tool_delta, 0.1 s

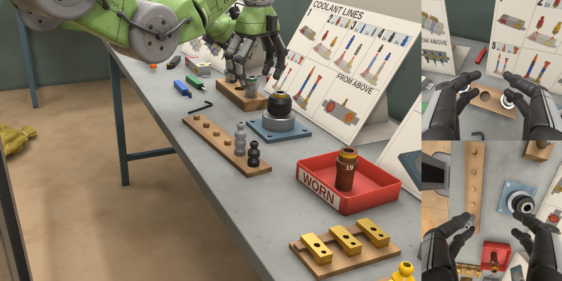R 97 295 940, 0 100 0, 81 0 58, 75, tips 18 -45 147, 18 45 146, -18 45 147, -18 -45 147. L 88 300 1208, 64 60 48, 60 0 -80, 37, tips 18 27 146, 18 -26 146, -18 -31 147, -18 31 146. Base. Camera 456, 0 43 90, 100 0 0

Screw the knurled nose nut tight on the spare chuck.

done
